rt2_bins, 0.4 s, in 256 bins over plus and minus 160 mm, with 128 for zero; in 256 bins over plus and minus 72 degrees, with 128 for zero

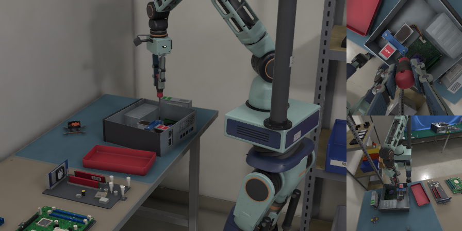R 487 30 258, 0 -1 -100, 91 -42 0, 29. Base. Camera -775 1574 945, 56 -73 -38, -79 -61 0

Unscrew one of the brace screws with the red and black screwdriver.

0 128 128 122 128 128 155 219 128 128 128
